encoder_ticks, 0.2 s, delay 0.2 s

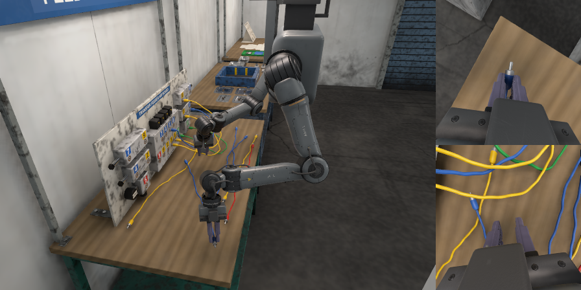R joints 23 1 -62 85 7 -108 116, 409 12 95, 16 -35 -92, -91 -42 0, 26. L joints -29 15 21 112 13 -91 83, 224 532 67, -13 37 -92, 94 34 0, 14. Torso joints 594. Base. Camera 32 1247 871, 20 -85 -49, -97 -22 -2
2314,2062,1339,3018,2127,814,3367,26,1718,2222,2291,3324,2199,1009,2995,14,594,0,0,2048

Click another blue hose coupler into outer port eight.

2336,1994,1342,2892,2137,865,3375,26,1735,2157,2436,3295,2163,1055,2870,0,594,0,0,2048
